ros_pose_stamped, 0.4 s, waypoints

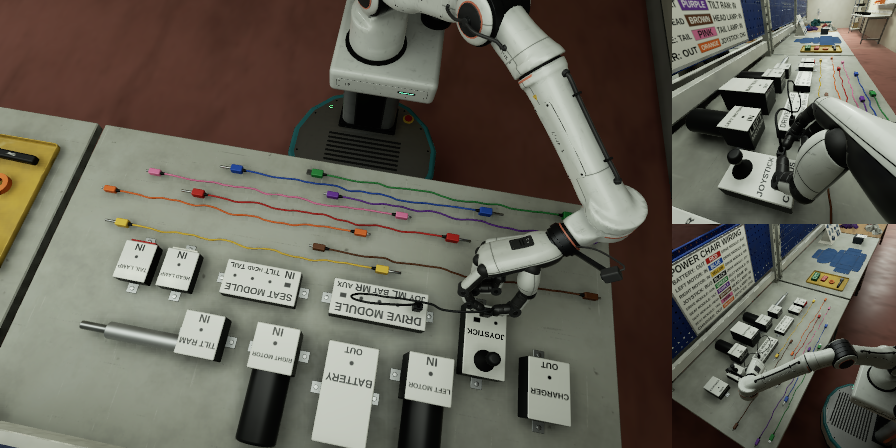R 764 326 947, 60 -3 -80, -5 -100 0, 4, tips 24 48 154, 26 83 157, 9 64 89, -15 60 80, -31 60 72. Base. Camera 968 47 1790, -37 -6 -93, -18 98 1
pose: {position: {x: 0.7639, y: 0.3264, z: 0.9466}, orientation: {x: 0.948, y: -0.024, z: 0.317, w: 0.008}}
gripper: {position: 0.0036}
thumb: {thumb_x: 0.0240, thumb_y: 0.0482, thumb_z: 0.1542}
index: {index_x: 0.0259, index_y: 0.0826, index_z: 0.1567}
middle: {middle_x: 0.0093, middle_y: 0.0637, middle_z: 0.0895}
ring: {ring_x: -0.0146, ring_y: 0.0601, ring_z: 0.0799}
little: {little_x: -0.0311, little_y: 0.0597, little_z: 0.0725}
base: {forward: 0.0000, left: 0.0000, turn_left: 0.000}

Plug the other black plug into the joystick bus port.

pose: {position: {x: 0.7688, y: 0.3252, z: 0.9312}, orientation: {x: 0.949, y: -0.031, z: 0.314, w: 0.017}}
gripper: {position: 0.0000}
thumb: {thumb_x: 0.0263, thumb_y: 0.0645, thumb_z: 0.1466}
index: {index_x: 0.0287, index_y: 0.0667, index_z: 0.1477}
ring: {ring_x: -0.0149, ring_y: 0.0606, ring_z: 0.0796}
little: {little_x: -0.0304, little_y: 0.0591, little_z: 0.0728}
base: {forward: 0.0000, left: 0.0002, turn_left: 0.000}
